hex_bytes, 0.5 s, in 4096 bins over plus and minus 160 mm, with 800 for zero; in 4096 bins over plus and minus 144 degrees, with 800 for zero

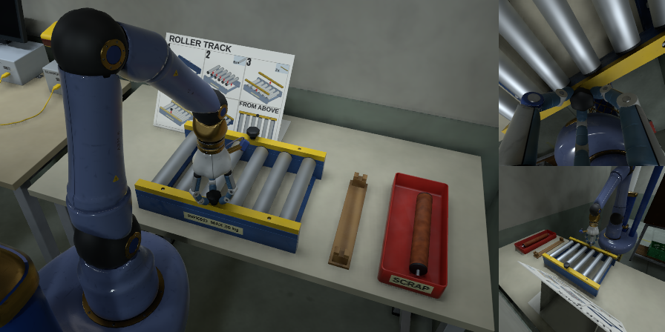R -70 731 741, 0 100 -1, 12 -1 -99, 28, tips 0 -22 145, 19 11 146, -18 11 146. Base. Camera 841, 1 65 76, 100 -2 0

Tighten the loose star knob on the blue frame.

8057FB7FD801800895C3980068D8C29C691F94162D8F4940800800800
